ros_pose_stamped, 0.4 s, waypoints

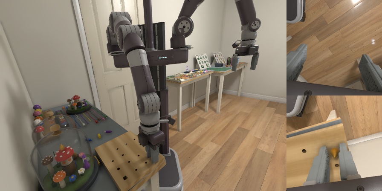R 485 -1 813, 0 0 -100, 79 61 0, 21. L 69 547 1057, 0 0 -100, 0 100 0, 94. Base. Camera 879 25 1199, -94 -10 -32, -8 99 -8
right_pose: {position: {x: 0.4850, y: -0.0011, z: 0.8129}, orientation: {x: -0.439, y: -0.898, z: 0.002, w: 0.001}}
right_gripper: {position: 0.0209}
left_pose: {position: {x: 0.0685, y: 0.5470, z: 1.0568}, orientation: {x: 0.000, y: -1.000, z: 0.001, w: 0.001}}
left_gripper: {position: 0.0940}
base: {forward: 0.0000, left: 0.0000, turn_left: 0.000}

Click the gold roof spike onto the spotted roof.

right_pose: {position: {x: 0.4856, y: -0.0016, z: 0.8126}, orientation: {x: -0.439, y: -0.898, z: -0.002, w: -0.001}}
right_gripper: {position: 0.0000}
left_pose: {position: {x: 0.0685, y: 0.5471, z: 1.0567}, orientation: {x: 0.000, y: -1.000, z: 0.000, w: 0.000}}
